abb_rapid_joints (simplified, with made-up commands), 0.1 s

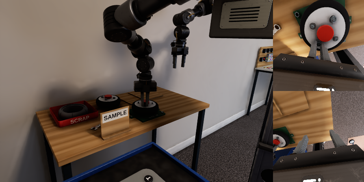R joints 95 44 -116 118 -68 -7 -3, 440 -299 1067, 0 0 -100, -26 -96 0, 70. L joints 70 8 -109 86 -67 -18 122, 444 72 913, -1 0 -100, -72 -70 0, 13. Torso joints 947. Base. Camera -46 770 1255, 59 -75 -30, -79 -62 1
T_ROB_R: MoveAbsJ [94.6,43.6,-116.0,117.6,-68.1,-7.4,-2.9], v10, fine, tool0;
T_ROB_R: g_MoveTo 70.1;
T_ROB_L: MoveAbsJ [69.5,8.4,-108.5,86.1,-67.1,-18.5,121.5], v10, fine, tool0;
T_ROB_L: g_MoveTo 12.6;
Set_torso [946.7];
Set_base [0.0,0.0,0.0];

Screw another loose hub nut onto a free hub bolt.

T_ROB_R: MoveAbsJ [94.6,43.6,-116.0,117.5,-68.1,-7.3,-3.0], v10, fine, tool0;
T_ROB_L: MoveAbsJ [72.5,7.1,-114.0,86.7,-63.1,-15.6,92.7], v300, fine, tool0;
T_ROB_L: g_MoveTo 9.5;
